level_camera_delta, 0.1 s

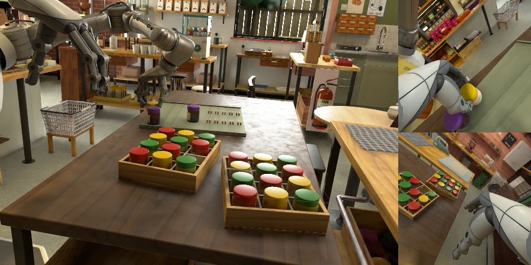R -212 111 563, 0 100 0, 98 0 -20, 104, tips 9 -10 133, 25 112 135, 6 113 135, -11 113 131. L -151 298 1198, 0 100 0, 94 0 -35, 44, tips 14 -20 134, 26 -80 135, 7 -81 135, -11 -43 71. Base. Camera 365, 2 32 95, 100 -6 0

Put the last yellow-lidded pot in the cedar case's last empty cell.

R500500500t500500500i500500500m500500500r500500500 L500500500500500500493t501497500i500505500m500504500r500500500 B500500500
